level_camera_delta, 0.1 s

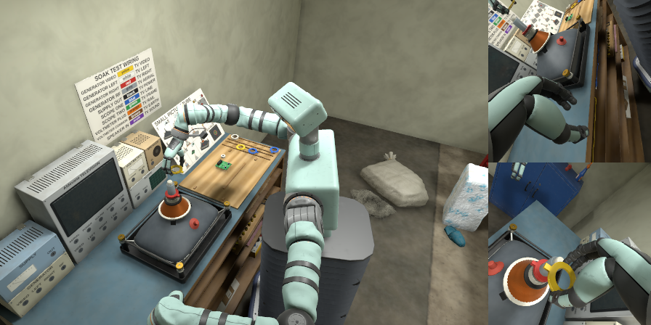R -246 759 896, 0 100 0, -62 0 -78, 42, tips 13 11 104, 21 66 105, 6 65 105. L -178 915 442, 1 100 0, 22 0 -97, 36, tips 13 -15 104, 20 -63 106, 6 -64 105. Base. Camera 1868, 0 63 78, 100 0 0

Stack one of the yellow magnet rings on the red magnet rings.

R483504467500500502485t501510499i499495499m500495499 L500500500t500500500i500500500m500500500
